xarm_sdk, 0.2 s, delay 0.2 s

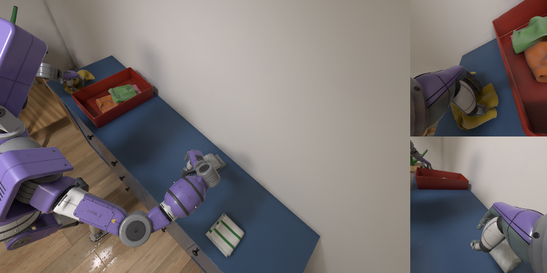R 504 -387 143, -15 28 -95, 73 68 9, 17, tips 15 24 124, 15 70 126, 6 43 74, -10 40 66. L 422 427 38, 1 0 -100, -93 -37 -1, 36, tips 15 -21 124, 24 -72 125, 6 -72 125, -10 -41 66. Base. Camera 180 -614 1000, 49 26 -83, 67 -73 16
right.set_servo_cartesian([503.9, -386.8, 142.8, 174.7, -17.8, 134.4])
right.set_gripper_position(154)
right.move_thumb(15.1, 24.2, 124.3)
right.move_index(14.9, 69.8, 125.6)
right.move_middle(6.5, 43.3, 74.2)
right.move_ring(-9.9, 40.1, 65.9)
left.set_servo_cartesian([422.4, 427.1, 38.1, -179.2, -0.2, -68.3])
left.set_gripper_position(317)
left.move_thumb(14.9, -21.2, 124.5)
left.move_index(23.7, -71.8, 125.0)
left.move_middle(6.0, -72.3, 125.2)
left.move_ring(-10.2, -40.6, 65.7)
base.move(0.0, 0.0, 0.0)

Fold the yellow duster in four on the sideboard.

right.set_servo_cartesian([503.8, -386.7, 142.7, 174.7, -17.8, 134.4])
right.set_gripper_position(150)
right.move_thumb(14.7, 23.7, 124.3)
right.move_index(14.6, 69.9, 125.5)
right.move_middle(6.4, 43.4, 74.3)
right.move_ring(-9.9, 39.9, 65.7)
left.set_servo_cartesian([421.4, 426.9, 21.2, -179.2, -0.2, -68.3])
left.set_gripper_position(318)
left.move_thumb(15.1, -21.2, 124.4)
left.move_index(23.7, -71.9, 125.0)
left.move_middle(6.0, -72.4, 125.1)
left.move_ring(-10.3, -40.5, 65.6)
base.move(0.2, 0.0, 0.0)
